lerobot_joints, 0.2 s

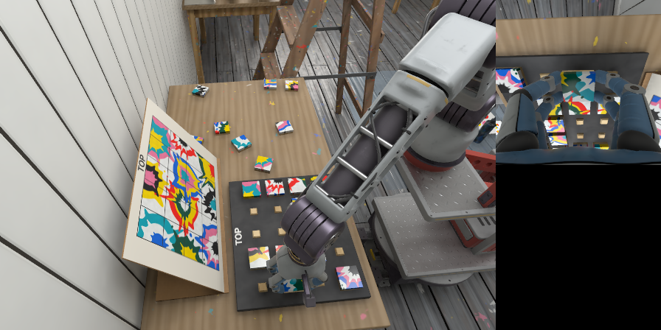R joints -35 39 95 0 45 35, 779 346 66, 1 1 -100, 100 0 1, 45, tips 18 -31 146, 18 31 146, -18 30 146, -18 -31 146. Torso joints 386. Camera 896 555 746, -5 -62 -78, -100 9 -1
{"j1.pos": -35.2, "j2.pos": 39.1, "j3.pos": 95.0, "j4.pos": 0.3, "j5.pos": 45.4, "j6.pos": 35.2, "grip.pos": 36, "thumb_x.pos": 18.4, "thumb_y.pos": -30.5, "thumb_z.pos": 146.2, "index_x.pos": 18.4, "index_y.pos": 30.5, "index_z.pos": 146.5, "middle_x.pos": -18.4, "middle_y.pos": 30.3, "middle_z.pos": 146.0, "ring_x.pos": -18.4, "ring_y.pos": -30.7, "ring_z.pos": 146.3, "t1.pos": 386.3}

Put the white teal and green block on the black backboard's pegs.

{"j1.pos": -35.1, "j2.pos": 40.3, "j3.pos": 95.4, "j4.pos": 0.3, "j5.pos": 43.9, "j6.pos": 35.1, "grip.pos": 24, "thumb_x.pos": 18.4, "thumb_y.pos": -21.5, "thumb_z.pos": 144.1, "index_x.pos": 18.4, "index_y.pos": 17.1, "index_z.pos": 143.2, "middle_x.pos": -18.4, "middle_y.pos": 17.3, "middle_z.pos": 142.6, "ring_x.pos": -18.4, "ring_y.pos": -16.5, "ring_z.pos": 142.8, "t1.pos": 386.3}
